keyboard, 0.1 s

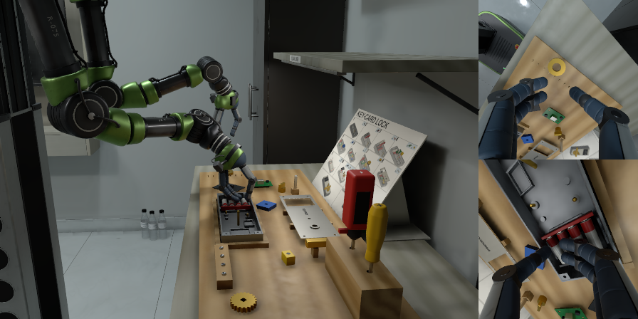R 4 411 1075, 27 96 -9, -90 28 32, 12, tips 0 -18 145, 12 10 144, -12 11 145. L -45 298 1415, -1 100 0, 79 1 62, 31, tips 0 25 146, 12 -23 147, -12 -23 147. Base. Camera 465, 0 27 96, 100 0 0

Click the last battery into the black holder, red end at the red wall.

R> d1 r14 s1 e3 z50 thumb 0 -2 0 index 0 7 0 middle 0 6 0
